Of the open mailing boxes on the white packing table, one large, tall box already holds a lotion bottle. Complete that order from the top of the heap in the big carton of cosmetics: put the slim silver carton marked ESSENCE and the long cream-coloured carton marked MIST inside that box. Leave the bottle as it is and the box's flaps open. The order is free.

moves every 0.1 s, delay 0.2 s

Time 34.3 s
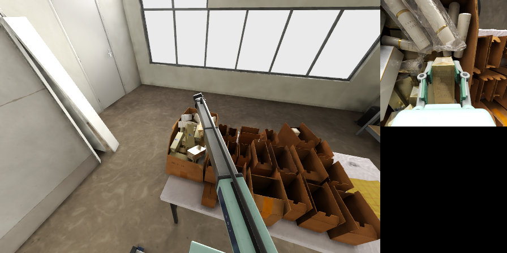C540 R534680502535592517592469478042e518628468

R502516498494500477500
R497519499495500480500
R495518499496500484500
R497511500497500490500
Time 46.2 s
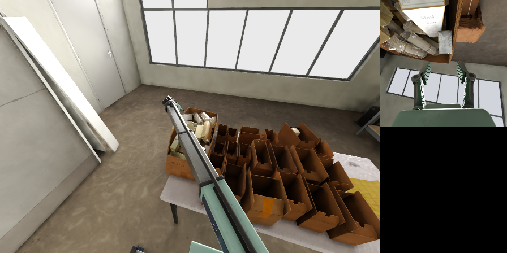C540 R479671512536576554409518536060e467628458

hold
hold
R501509504500500499491
R503518507
R504525511500500498500
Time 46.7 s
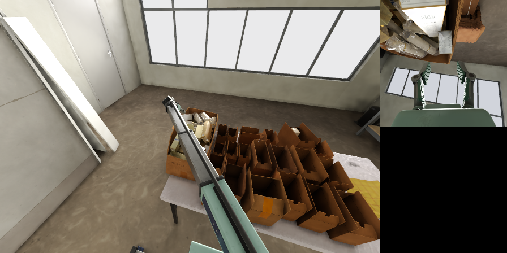C540 R479672513536576555408518536059e468629458

R505525512
R506523511
R507522511
R507519510
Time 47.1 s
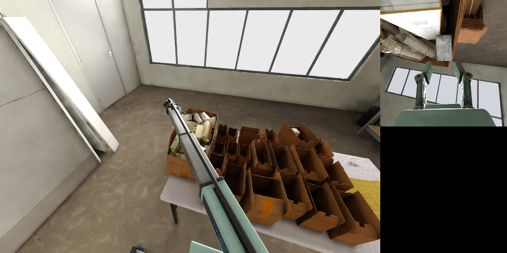C540 R481680516537575555409520536050e468636462

R506516509
R504511506
hold
hold
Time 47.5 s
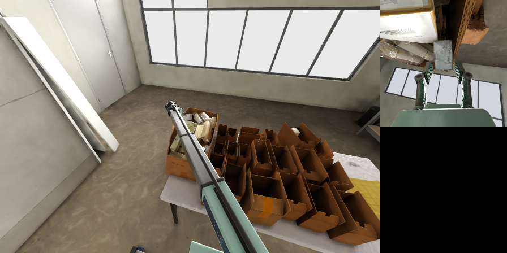C540 R483685519537575555409520536051e470641465

hold
R500500500500500500474
hold
hold
hold
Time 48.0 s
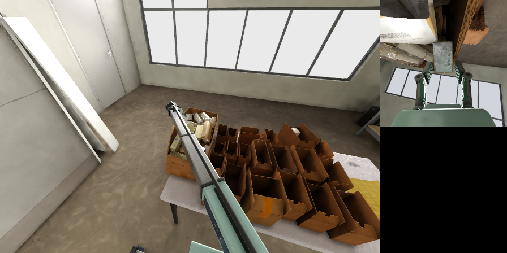C540 R483686520537575555409520536050e470642465

hold
hold
hold
hold
R500494500
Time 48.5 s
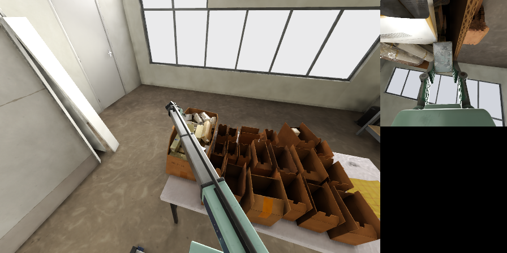C540 R483686520538575555409520536036e470642465

R500488500
R501482500
R501477498
R502467495
R504457492
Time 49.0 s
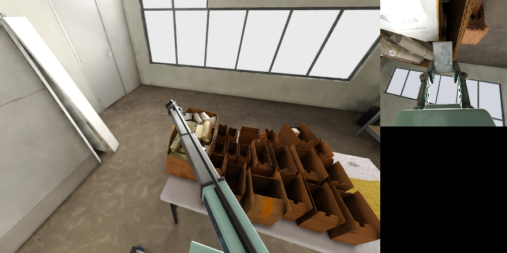C540 R484682519537575554409520536036e471638465

R508449489
R514448487502502501500
R527452484503507503500
R542458481503513506500
